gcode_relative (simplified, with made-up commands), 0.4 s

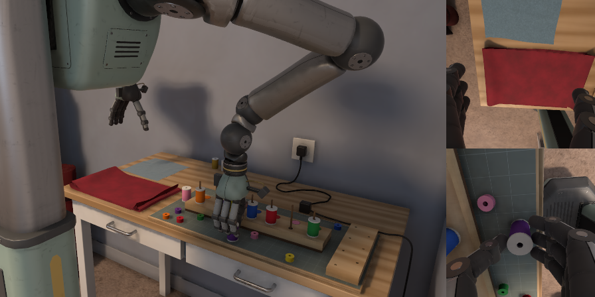R 307 -222 49, 0 0 -100, -100 -2 0, 27, tips 0 -24 145, 23 19 147, 0 21 147, -23 19 147. L 480 319 213, 0 0 -100, 0 -100 0, 126, tips 0 76 145, 23 -74 147, 0 -74 147, -23 -74 147. Base. Camera -423 -632 501, 82 50 -28, 53 -85 3

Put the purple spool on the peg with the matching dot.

T1 G91 G1 X-0.2 Y0.3 Z6.3 A0.0 B0.0 C0.0 S10.7
T1 M100 (thumb) 0.0 7.8 -1.9
T1 M100 (index) 0.0 -1.3 -0.9
T1 M100 (middle) 0.0 0.4 -0.7
T1 M100 (ring) 0.0 0.9 -1.1
